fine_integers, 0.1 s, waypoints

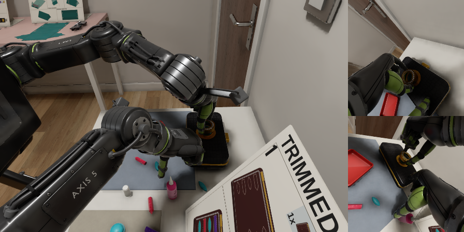R 560 20 48, 3 1 -100, 78 63 3, 73, tips 15 -12 123, 15 108 123, 6 43 75, -10 40 66, -21 39 60. L 614 132 79, 0 0 -100, -33 -94 0, 28, tips 14 -18 124, 15 -76 126, 7 -46 63, -10 -43 56, -22 -42 51. Base. Camera 604 -295 475, -13 74 -66, 99 13 -5
56003,1974,4816,13421,28208,346,7293,1509,-1230,12298,1521,10790,12269,600,4334,7463,-1005,4018,6612,-2121,3860,6020,61402,13178,7898,30931,-5230,6,2822,1423,-1761,12442,1512,-7609,12564,662,-4556,6293,-1042,-4283,5609,-2202,-4215,5105,0,0,0

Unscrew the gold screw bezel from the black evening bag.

55877,1880,4502,13558,28216,-3,7086,1492,-1200,12307,1678,10784,12268,602,4333,7452,-1015,3942,6662,-2089,3857,6011,61487,13247,7982,30906,-5410,-9,1372,1523,-2660,12342,1612,-6709,12464,664,-4558,6284,-974,-4230,5587,-2127,-4121,5152,17,-41,-2
